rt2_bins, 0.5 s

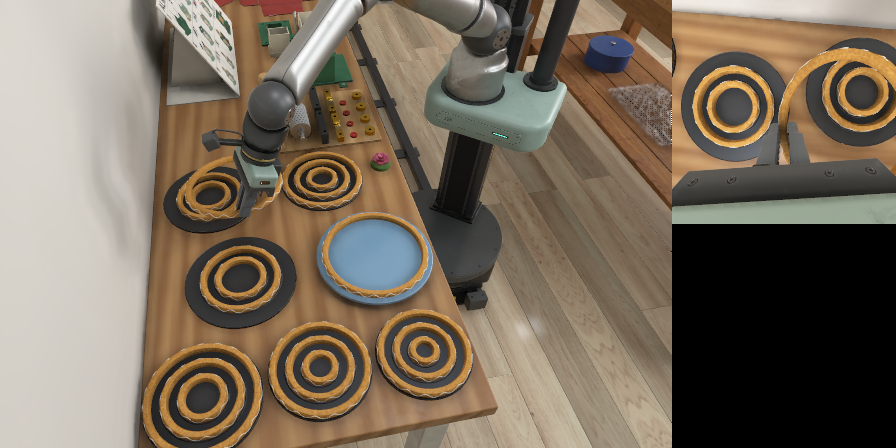R 734 -227 914, 27 -22 -94, -63 -77 0, 10. Camera 1236 255 1621, -58 -33 -75, -49 87 0

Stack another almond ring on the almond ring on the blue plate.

0 123 213 135 128 128 128 236
